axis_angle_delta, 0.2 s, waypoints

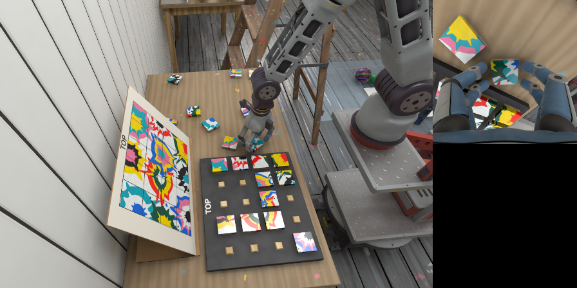R 710 -21 28, 1 0 -100, -83 -56 -1, 60, tips 18 -38 147, 18 38 147, -18 37 146, -18 -38 146. Camera 896 555 746, -5 -62 -78, -100 9 -1

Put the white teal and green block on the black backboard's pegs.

position: 0.0 0.0 -0.9; rotation: 0.10 0.93 0.36 0.3; gripper: 6.1; thumb: 0.0 0.0 0.0; index: 0.0 0.0 0.0; ring: 0.0 0.0 0.0
